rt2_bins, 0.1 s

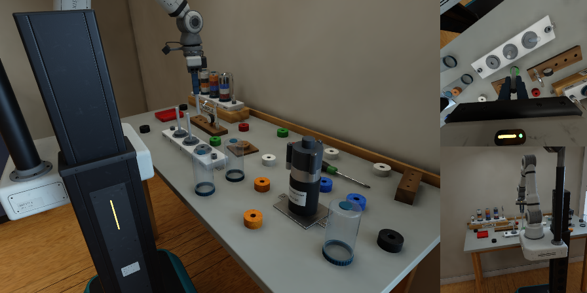R 95 -373 223, 1 0 -100, 94 -34 0, 11. Base. Camera -808 3 465, 80 -41 -44, -48 -88 -6

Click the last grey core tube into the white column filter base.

0 114 133 117 128 128 128 239 128 128 128
